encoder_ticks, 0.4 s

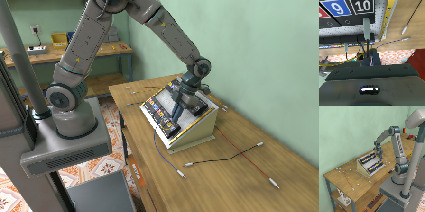R joints 28 28 9 109 -13 66 -12, 423 -168 124, -38 0 -92, 1 -100 0, 7. Torso joints 484. Base. Camera 124 -675 564, 35 76 -55, 91 -41 1
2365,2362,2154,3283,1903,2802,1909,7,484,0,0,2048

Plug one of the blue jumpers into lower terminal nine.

2362,2374,2153,3278,1902,2796,1913,0,484,0,0,2048
